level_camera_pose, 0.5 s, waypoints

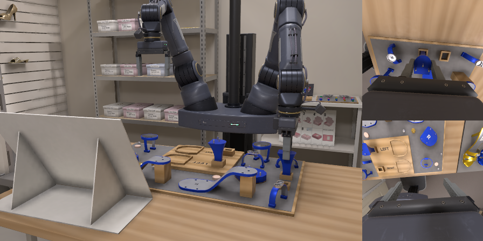R -110 91 1286, 0 100 0, -91 0 41, 110. L 325 327 977, 0 100 0, -40 0 -91, 43. Base. Camera 1199, 0 22 98, 100 2 0
R473523571500600500409500541110 L581582494500600500460500409043 B500500500

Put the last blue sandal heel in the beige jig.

L579569497500600500460500408039
